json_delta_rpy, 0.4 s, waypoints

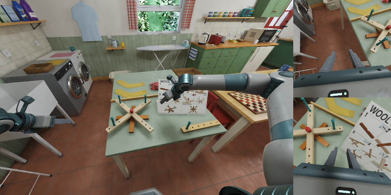R 641 -235 190, 46 18 -87, 36 -93 0, 38. L 543 391 221, 58 -9 -81, -14 -99 1, 56. Base. Head -10 40. Camera 138 -14 676, 75 -13 -65, -17 -98 0

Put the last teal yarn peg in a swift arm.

{"right": {"position": {"x": -126.1, "y": -120.4, "z": -25.1}, "rotation": {"roll": -0.6, "pitch": 1.8, "yaw": 1.4}}, "left": {"position": {"x": -0.1, "y": -0.4, "z": 0.2}, "rotation": {"roll": 0.1, "pitch": 0.0, "yaw": 0.0}}, "head": {"pan": -0.1, "tilt": -0.1}}
